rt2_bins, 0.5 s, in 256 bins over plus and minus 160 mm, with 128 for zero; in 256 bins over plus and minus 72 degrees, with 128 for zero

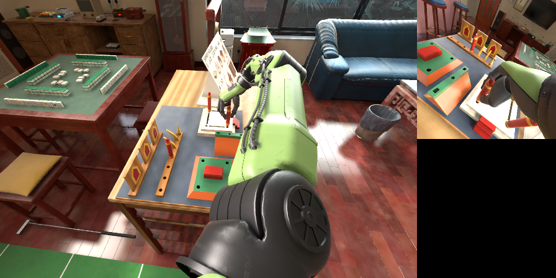R 298 -656 118, -8 12 -99, 84 54 0, 11, tips 15 33 124, 24 60 126, 6 57 125, -10 41 60. Base. Head -62 46. Camera 72 -71 611, 34 -61 -72, -88 -48 -1

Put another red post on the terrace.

0 129 123 125 137 131 103 255 128 128 128 128 128 128 128 128 128 128 128 128 128 128 128 128 128
